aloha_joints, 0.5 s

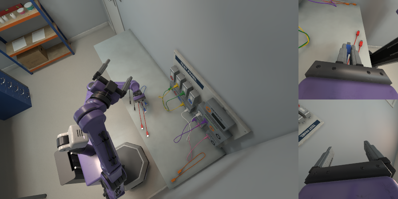R joints 157 1 104 31 89 82 -148, 406 62 784, 71 69 -16, -43 60 68, 94. L joints 71 71 104 103 119 78 -100, 470 183 100, -8 -86 -51, -100 9 1, 15. Torso joints 689. Base. Camera 388 -331 1235, 12 44 -89, 87 -48 -12
[1.246, 1.245, 1.814, 1.805, 2.073, 1.366, -1.740, 0.16, 2.744, 0.014, 1.819, 0.545, 1.561, 1.430, -2.582, 1.00, 0.689, 0.000, 0.000, 0.000]

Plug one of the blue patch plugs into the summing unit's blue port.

[1.346, 1.426, 1.783, 2.240, 1.650, 0.660, -0.490, 0.00, 2.745, 0.014, 1.819, 0.545, 1.561, 1.430, -2.581, 1.00, 0.689, 0.000, 0.000, 0.000]
